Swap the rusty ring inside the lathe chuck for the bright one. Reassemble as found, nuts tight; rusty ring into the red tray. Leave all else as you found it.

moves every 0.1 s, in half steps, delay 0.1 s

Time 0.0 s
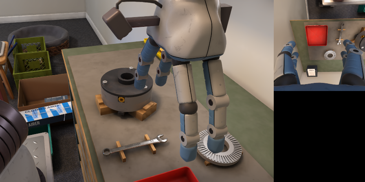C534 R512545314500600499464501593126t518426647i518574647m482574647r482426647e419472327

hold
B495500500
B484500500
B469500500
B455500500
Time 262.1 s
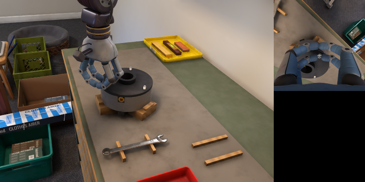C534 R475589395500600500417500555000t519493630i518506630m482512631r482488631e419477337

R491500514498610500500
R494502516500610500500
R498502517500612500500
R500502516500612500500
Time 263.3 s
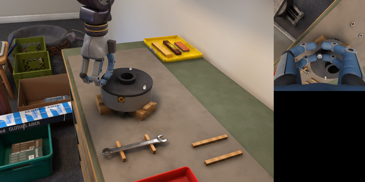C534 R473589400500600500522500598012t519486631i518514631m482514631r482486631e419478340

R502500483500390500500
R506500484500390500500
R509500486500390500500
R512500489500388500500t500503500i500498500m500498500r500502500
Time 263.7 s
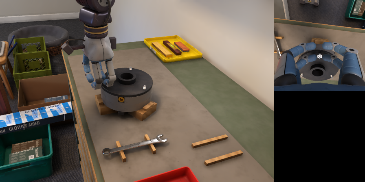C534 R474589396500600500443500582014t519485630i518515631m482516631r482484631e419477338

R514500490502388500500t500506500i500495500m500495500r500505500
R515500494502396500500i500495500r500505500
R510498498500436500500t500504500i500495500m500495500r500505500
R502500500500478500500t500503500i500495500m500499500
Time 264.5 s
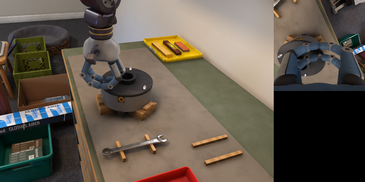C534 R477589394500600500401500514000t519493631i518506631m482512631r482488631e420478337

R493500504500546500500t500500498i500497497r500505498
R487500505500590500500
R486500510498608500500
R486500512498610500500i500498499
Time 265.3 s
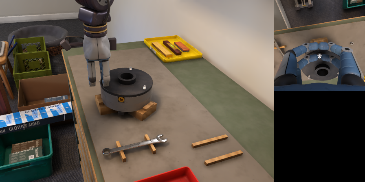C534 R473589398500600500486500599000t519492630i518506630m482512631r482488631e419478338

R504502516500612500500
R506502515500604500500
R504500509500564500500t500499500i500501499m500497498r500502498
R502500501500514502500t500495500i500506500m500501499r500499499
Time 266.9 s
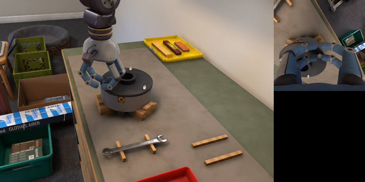C534 R477589394500600500402500519006t519489631i518511631m482512631r482488631e420478337

R500500500500494500500i500495500m500500499r500501500
Rt500504500i500495500r500500499
Rt500504500
Rt500501499i500497498m500496499r500505498
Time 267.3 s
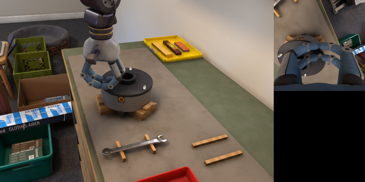C534 R477589394500600500401500514000t519493631i518506631m482512630r482488631e420478337

Rt500500498
Rt500501498i500496497m500495499r500507498
R498502500500508500500
R492502502500546500500
R487502505498588500500
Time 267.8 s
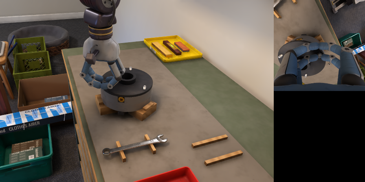C534 R477589394500600500402500520000t519493630i518505630m482512631r482489632e420477337

R485502508498608500500
R486502512500612500500
R489502515500612500500
R492502516500612500500
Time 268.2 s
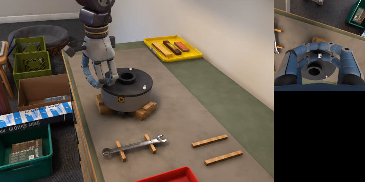C534 R474589396501600500446500584000t519493630i518505630m482512631r482489632e419477338

R496502517500612502500
R500502516500612502500
R504502516498612500500
R506502515498604500500r500506497
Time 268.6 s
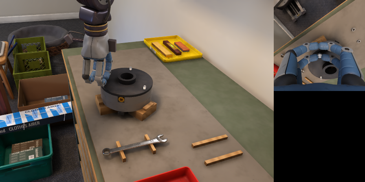C534 R473589400500600500527500596000t519493630i518505630m482512632r482489632e419478339

R504502509500564500500t500499500i500500499m500497498r500503498
R500502502502514500500t500495500i500506500m500500498r500499498
R497502495502456500500t500492501i500509501m500503499r500496499
R495500487500412500500t500494500r500496499
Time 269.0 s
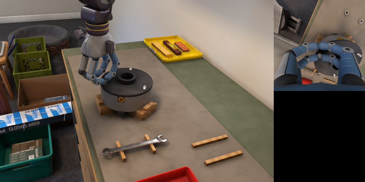C534 R474589401500600500556500583002t519490630i518508630m482513631r482488631e420479341

R496500484500394500500i500506500m500503500r500496500
R498500484500390500500i500503500r500498500
R502500483500390500500
R506500484500390500500
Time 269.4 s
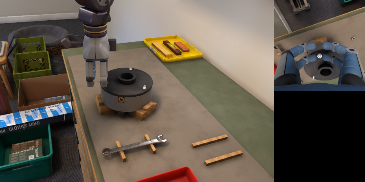C534 R473589398500600500481500598014t519485630i518515631m482516630r482485630e419478339

R509500487500388500500
R512500489500388500500t500502500i500498500m500498500r500502500
R514500490500390500500t500505500i500495500m500495500r500505500
R515500492500398500500t500505500
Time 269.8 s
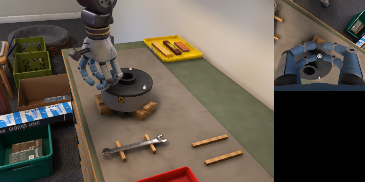C534 R476589395500600500414500551013t519486630i518515631m482515630r482485630e419477338

R509500496500434500500t500504500i500495500m500495500r500505500
R504500499500476500500t500503500i500495500m500500499r500505500
R500500500500496500500t500503500i500495500m500501500r500500499
Rt500503500i500495500r500500499
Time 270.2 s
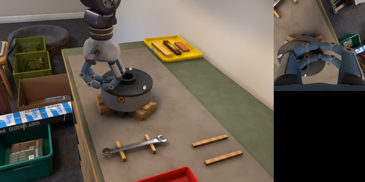C534 R477589394500600500401500514001t519491631i518509631m482513631r482489631e420478337

Rt500504500i500496500
R498500500500506500500t500500499i500498499m500498499r500503499
R493500504500546500500t500500498i500497497m500496498r500505498
R487500505500590500500i500497497
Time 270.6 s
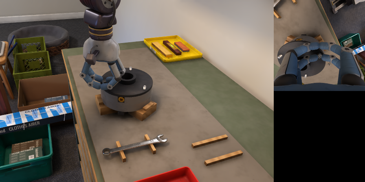C534 R477589394500600500402500520000t519493631i518506631m482512630r482488631e420478337

R485500508498608500500t500502499i500497498r500506498
R486500512498612500500
R489500515500612500500r500505498
R494500516500610500500
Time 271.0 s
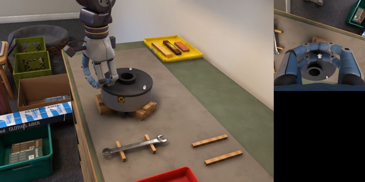C534 R474589396500600500447500585000t519493630i518505630m482512630r482489631e419477338

R498502517500610500500
R500502518500610500500
R504500518500612500500
R506500515500604500500
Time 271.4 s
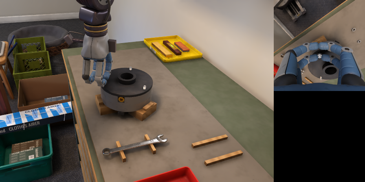C534 R473589400500600500527500596000t519493630i518505630m482512630r482489631e419478340

R506502509500564500500t500499500i500500499m500498499r500503498
R502500501500514500500t500495500i500506500m500501500r500499499
R497500495500456500500t500492500i500509500m500503500r500497499
R495500487500412500500i500509501r500496500
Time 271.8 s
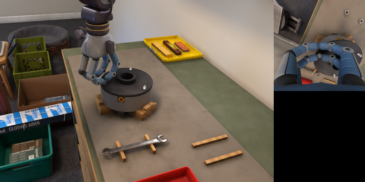C534 R474589401500600500557500582002t519490630i518508630m482512630r482488631e420479341

R496500482500394500500
R498500482500390502500
R502500483500388502500i500501500
R506502484500388500500
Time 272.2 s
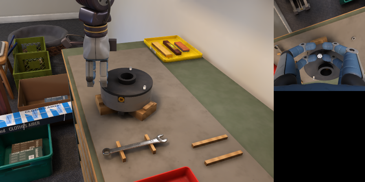C534 R473589398500600500481500598015t519485630i518515631m482515630r482485631e419478339

R509500487502390500500
R512500489502390500500t500502500i500498500m500498500r500502500
R514500490500388500500t500505500i500495500m500495500r500505500
R513500493500396500500
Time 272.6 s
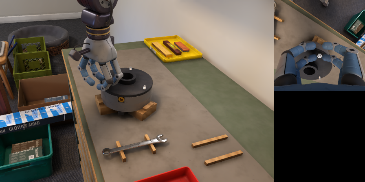C534 R476589395500600500414500551013t519485630i518515631m482514630r482485631e419477337

R510500498500436500500t500504500i500495500m500495500r500505500
R504500499500476498500t500503501i500495500m500501500r500501500
Rt500503501i500495500
R500502500500500500500t500503500i500495500
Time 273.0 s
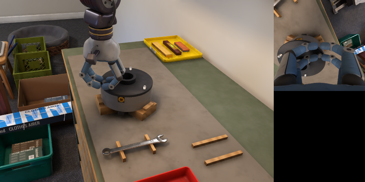C534 R477589394500600500401500514002t519491631i518509631m482512631r482488631e420478338

Rt500504500i500496500
Rt500500499i500499499m500498499r500502499
Rt499502497i500495496m500494497r500506497
Rt499501498i500497497m500496498r500504498
R498500500500508500500t500501499
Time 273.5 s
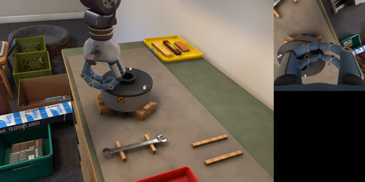C534 R477589394500600500401500514000t518492630i518505630m482512631r482489631e420478338

R492500502500546500500i500498499
R484500504500588500500
R483500508498608500500
R486500512498610500500
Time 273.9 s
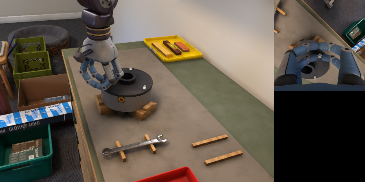C534 R475589395500600500417500555000t519492630i518505630m482512630r482488631e419477337

R489500515500610500500
R494500516500612500500
R498500517500612500500
R500500516500610500500
